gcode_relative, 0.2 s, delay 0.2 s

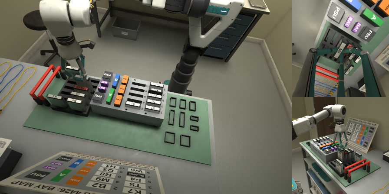R 458 -564 974, 0 0 -100, 100 -2 0, 8, tips 0 -14 198, 4 7 196, -4 7 196. Base. Camera 870 -250 1538, -56 -1 -83, -16 98 10

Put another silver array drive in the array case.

G91 G1 X4.4 Y26.1 Z27.3 A0.0 B0.0 C0.0 S35.7
M100 (index) 0.8 -1.2 0.0
M100 (middle) -1.0 -0.8 0.5
